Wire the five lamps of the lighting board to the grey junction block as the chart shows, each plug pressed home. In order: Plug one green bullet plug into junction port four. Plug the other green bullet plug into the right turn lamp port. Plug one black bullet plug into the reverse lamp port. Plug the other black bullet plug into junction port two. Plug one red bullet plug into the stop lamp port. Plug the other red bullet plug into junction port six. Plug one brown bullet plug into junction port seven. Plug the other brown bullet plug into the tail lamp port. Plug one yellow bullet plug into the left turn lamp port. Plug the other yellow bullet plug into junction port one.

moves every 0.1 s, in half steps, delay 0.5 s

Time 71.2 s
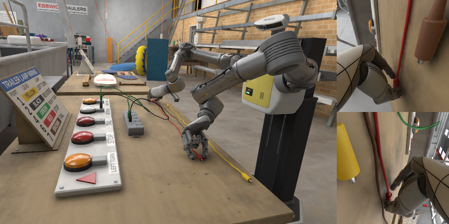C517 R478589614473559576406499467015t515529634i516572635m507547580r489544571e531508653 L530590424520559421597501526012t515469634i516429636m507454580r489456571e582502416

Ri500495500 L502502499i500504500
Rt501504500i501495500 L502502499t501495500i501506500
Rt501504500i501495500 Lt501493500i501507500
Rt501505500i501494500 Li501506500
R502502499t501505500i501493500 Lt501493499i501508499
Rt501505500i501493500 Lt501491499i501508499
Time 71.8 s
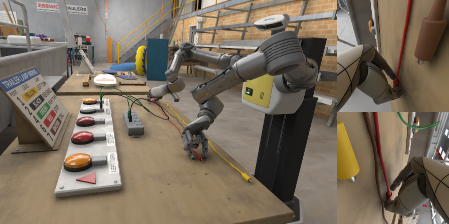C517 R477589614473559576406499467012t515531634i516570635m507547580r489544571e531508653 L530589424520559422597501526010t515469635i516431636m507453580r489456571e582502416

Rt501506500i501491499 Lt501495499i501504499
Rt501507500i501490499 Lt502488496i502510496m500500499r500500499
Rt501505498i501493498 Lt502482493i503517493m500500497r500500497
Rt501512495i502487495m500500498r500500498 L502504499t503477492i504521491m500500496
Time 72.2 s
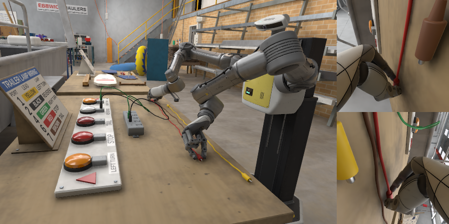C517 R477589614473559576406499467006t516534635i517566636m507547580r489544571e531508653 L530589424520558421597501526004t516466636i517437636m507453580r489456571e582502416

Rt502520493i503481492m500500496r500500497 Lt502478493r500500497
Rt502521493i504478491r500500497 Lt502479493m500500497r500500497
Rt502520493m500500497r500500497 Lt502480493m500500497r500500497
R502496501t502519493m500500497r500500497 L502498501t502480493m500500497r500500497
